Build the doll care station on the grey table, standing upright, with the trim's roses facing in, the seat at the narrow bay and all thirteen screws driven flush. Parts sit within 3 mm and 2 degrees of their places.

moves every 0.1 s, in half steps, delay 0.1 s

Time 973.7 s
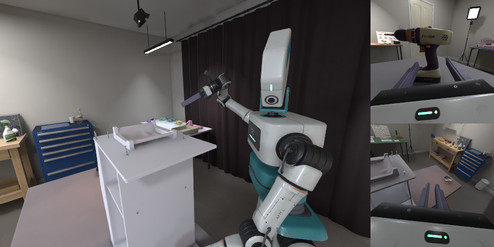C512 R493521473412547505504497600018e569520536 L486651289505499400402480495090e552621355

hold
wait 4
L502500499
hold
hold
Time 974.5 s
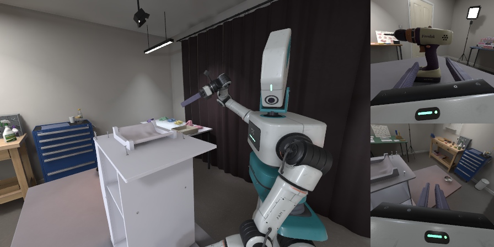C512 R493521473412547505504497600018e569520536 L486651289505500400402480495090e552621355

hold
L502504479
L503510456
L505512448
L503508449
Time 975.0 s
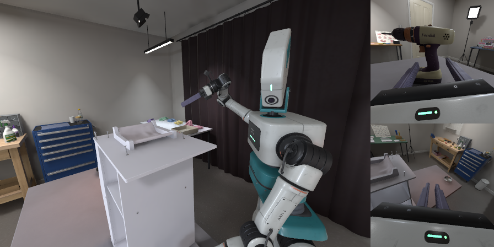C512 R493521473412547505504497600018e569520536 L487652283505499400402480495090e552620352

L502504452503498500500
L504502453
L501502457500500500500
L501502460
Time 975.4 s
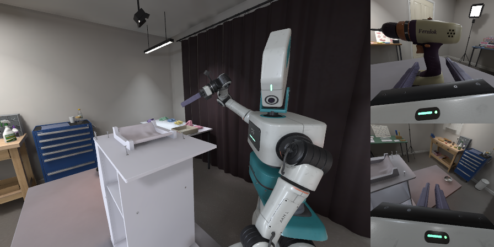C512 R493521473412547505504497600018e569520536 L488653272506500400402480494090e550619347

L501500477
hold
L500500500
L500500500500500500460
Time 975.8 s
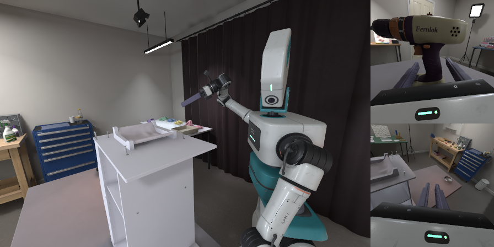C512 R493521473412547505504497600018e569520536 L488653268506500400402480495090e550618345

L500500500500500500460
L500500500500500500460
hold
hold
L500500500500500500460
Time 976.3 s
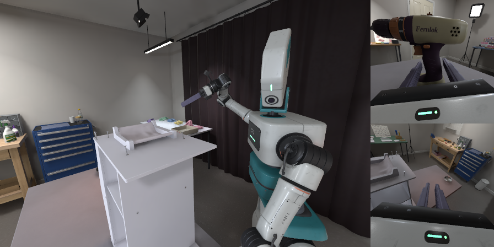C512 R493521473412547505504497600018e569520536 L488653268505500400402480495050e550618345

L500500500500500500460
L503500500500500500490
L503500500500500500490
L503500500500500500490
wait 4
L502474499
L496444498501502502500
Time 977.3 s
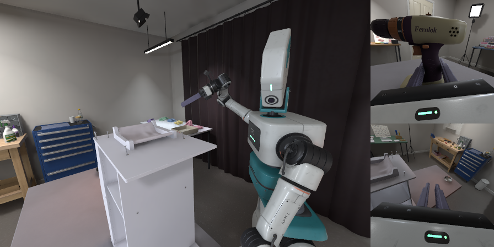C512 R493521473412547505504497600018e569520536 L487653268505500400402480495047e552619345

L475408486497508507500
L451392473495516511500
L418404457494528516500
L391420447495538523500
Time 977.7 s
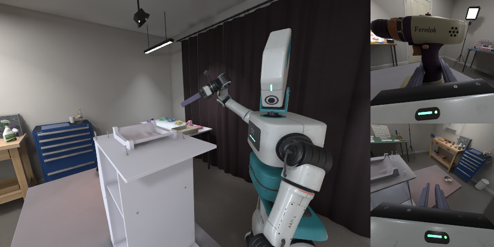C512 R493521473412547505504497600018e569520536 L482639265499502400403475501047e556621341

L379426446498544528500
L376422450501548529500
L381416460502550528500
L386414468505550524500
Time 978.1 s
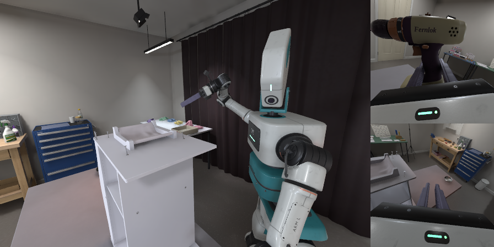C512 R492521473412547505504497600018e569520536 L454622252463497407418453534047e552613327

L401414477505546521500
L418416485507542520500
L435424492507538517500
L450430496506532513500
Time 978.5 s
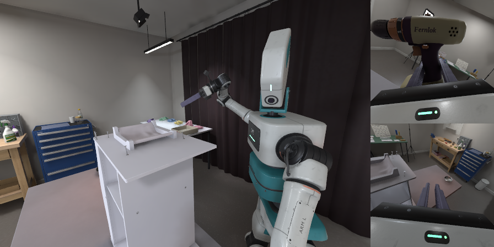C512 R492521473412547505504497600018e569520536 L433607247434493425443439555047e550605318

L462442498504524509500
L473452500502518506500
L486470500500510503500
hold
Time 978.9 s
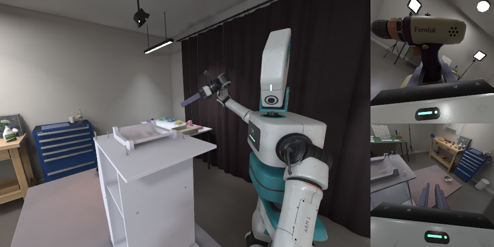C512 R492521473412547505504497600018e569520536 L426599247423492436456433560047e549601314

hold
hold
L503488500
hold
L496478501498506501500
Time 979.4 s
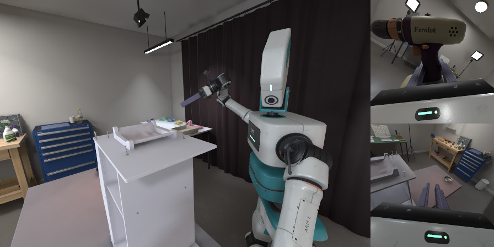C512 R492521473412548505504497600018e569520536 L425598247423492437458433561047e549600314

L481458504502518503500
L471434508506530505500
L470416514512540506500
L479400522516550506500
